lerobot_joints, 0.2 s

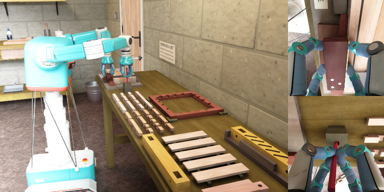R joints 91 63 -73 100 -81 90 4, 486 -240 100, 2 0 -100, -61 -79 -1, 2, tips 0 -10 119, 7 0 117, 0 6 116, -8 0 117. L joints 101 32 -80 104 -81 83 144, 380 20 61, -2 1 -100, 61 79 0, 50, tips 0 32 122, 33 0 122, 0 -32 122, -32 0 122. Torso joints 319. Base. Camera 316 -1864 508, 16 94 -31, 99 -17 -2
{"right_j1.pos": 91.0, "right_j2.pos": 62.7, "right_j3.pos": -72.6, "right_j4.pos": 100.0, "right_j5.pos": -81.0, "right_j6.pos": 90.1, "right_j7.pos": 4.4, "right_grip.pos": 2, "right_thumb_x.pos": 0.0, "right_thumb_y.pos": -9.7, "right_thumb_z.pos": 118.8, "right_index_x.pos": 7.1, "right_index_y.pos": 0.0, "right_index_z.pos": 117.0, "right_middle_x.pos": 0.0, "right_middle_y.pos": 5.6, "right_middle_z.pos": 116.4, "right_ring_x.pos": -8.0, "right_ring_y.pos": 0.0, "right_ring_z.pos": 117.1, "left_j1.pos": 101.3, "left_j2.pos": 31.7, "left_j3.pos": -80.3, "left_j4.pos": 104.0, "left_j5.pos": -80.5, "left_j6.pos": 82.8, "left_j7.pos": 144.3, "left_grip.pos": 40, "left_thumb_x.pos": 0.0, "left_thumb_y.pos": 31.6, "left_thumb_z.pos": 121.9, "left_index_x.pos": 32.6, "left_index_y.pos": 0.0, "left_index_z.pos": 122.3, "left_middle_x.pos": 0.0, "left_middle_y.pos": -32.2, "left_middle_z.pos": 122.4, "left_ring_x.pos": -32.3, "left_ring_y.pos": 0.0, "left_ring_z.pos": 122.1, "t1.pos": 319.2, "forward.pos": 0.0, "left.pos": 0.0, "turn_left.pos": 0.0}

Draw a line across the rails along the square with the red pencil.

{"right_j1.pos": 90.0, "right_j2.pos": 62.3, "right_j3.pos": -73.4, "right_j4.pos": 99.9, "right_j5.pos": -81.5, "right_j6.pos": 89.6, "right_j7.pos": 4.1, "right_grip.pos": 0, "right_thumb_x.pos": 0.0, "right_thumb_y.pos": -4.7, "right_thumb_z.pos": 116.8, "right_index_x.pos": 1.1, "right_index_y.pos": 0.0, "right_index_z.pos": 114.0, "right_middle_x.pos": 0.0, "right_middle_y.pos": -0.4, "right_middle_z.pos": 114.4, "right_ring_x.pos": -1.0, "right_ring_y.pos": 0.0, "right_ring_z.pos": 114.1, "left_j1.pos": 101.4, "left_j2.pos": 31.7, "left_j3.pos": -80.3, "left_j4.pos": 103.6, "left_j5.pos": -80.7, "left_j6.pos": 82.9, "left_j7.pos": 144.0, "left_grip.pos": 28, "left_thumb_x.pos": 0.0, "left_thumb_y.pos": 3.6, "left_thumb_z.pos": 107.9, "left_index_x.pos": -8.4, "left_index_y.pos": 2.0, "left_index_z.pos": 98.3, "left_middle_x.pos": 1.0, "left_middle_y.pos": 7.8, "left_middle_z.pos": 98.4, "left_ring_x.pos": 8.6, "left_ring_y.pos": 2.0, "left_ring_z.pos": 98.1, "t1.pos": 318.4, "forward.pos": 0.0, "left.pos": 0.0, "turn_left.pos": 0.0}
